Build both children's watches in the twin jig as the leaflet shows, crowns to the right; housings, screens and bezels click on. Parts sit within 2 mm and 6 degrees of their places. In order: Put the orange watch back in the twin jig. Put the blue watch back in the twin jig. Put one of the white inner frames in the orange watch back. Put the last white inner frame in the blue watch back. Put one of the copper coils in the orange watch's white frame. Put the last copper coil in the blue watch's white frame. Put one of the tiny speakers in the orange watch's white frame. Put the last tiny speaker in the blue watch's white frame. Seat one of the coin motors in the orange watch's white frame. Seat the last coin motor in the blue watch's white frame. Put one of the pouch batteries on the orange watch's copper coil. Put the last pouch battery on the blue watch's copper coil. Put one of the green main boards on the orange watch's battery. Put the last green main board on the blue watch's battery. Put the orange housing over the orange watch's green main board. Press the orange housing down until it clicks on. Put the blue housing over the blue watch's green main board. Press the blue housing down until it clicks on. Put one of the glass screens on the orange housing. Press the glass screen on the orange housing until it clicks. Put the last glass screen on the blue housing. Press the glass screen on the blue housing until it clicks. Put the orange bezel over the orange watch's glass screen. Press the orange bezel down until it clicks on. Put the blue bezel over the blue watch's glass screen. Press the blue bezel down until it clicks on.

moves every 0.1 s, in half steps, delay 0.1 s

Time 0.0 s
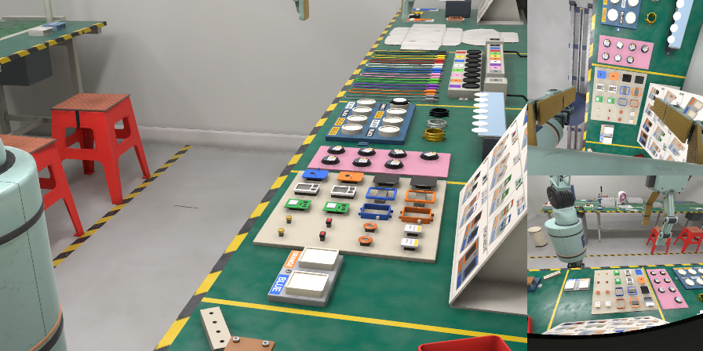C522 R541555589500600500596500471176e453406543

hold
R500506500
R500520500e500518500
R500536500e500536500
R500546500e500546500
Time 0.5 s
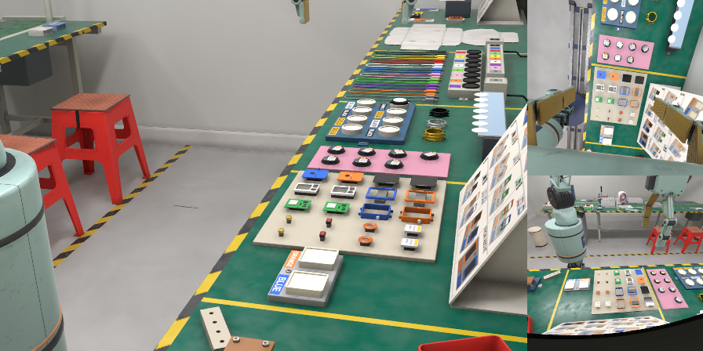C522 R541558589500600500596500471176e453408543

R500540500e498542499
R500526500e496532498
R500510500
hold
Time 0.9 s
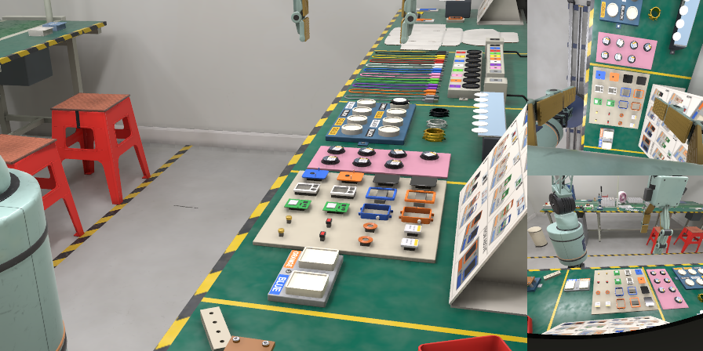C522 R541565589500600500596500471176e453416543

hold
hold
hold
R499504502500504500460
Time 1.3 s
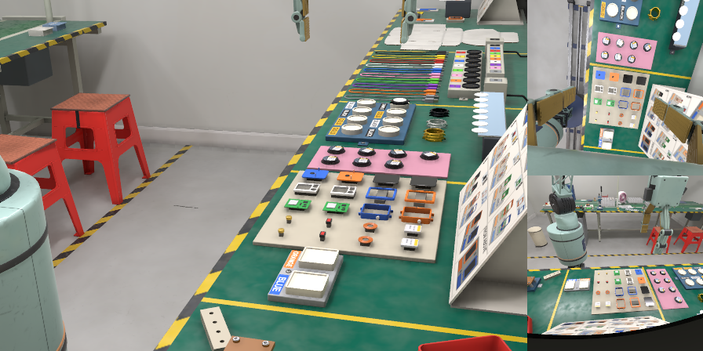C522 R541565589500600500596500471176e453416543

R499506502500510500460
R499512502500518500460
R499516502500524500460
R500524504500532500460
